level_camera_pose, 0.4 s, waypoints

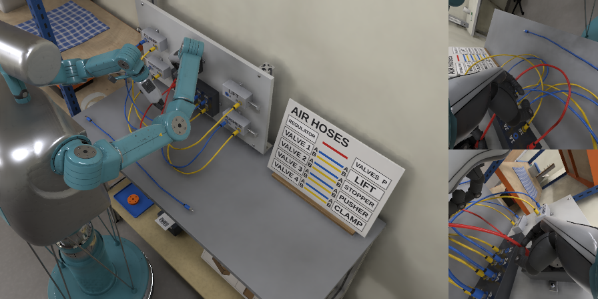R -154 1079 1259, 16 97 17, -66 -2 75, 0, tips 18 36 106, 19 54 108, 7 46 62. L -255 1129 1165, 1 88 47, -67 -34 66, 6, tips 18 -32 106, 18 -62 108, 6 -44 74. Base. Camera 1337, 0 77 64, 100 0 0
R462770565516597517434498575000t500500500i500500500m500500500 L436782541501588547433466566006t500500500i500500500m500500500 B500500500

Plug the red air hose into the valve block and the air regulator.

R464770566516597517435498576000t501512494i502489493 L437783542501588547433466566006t500501500i499500500
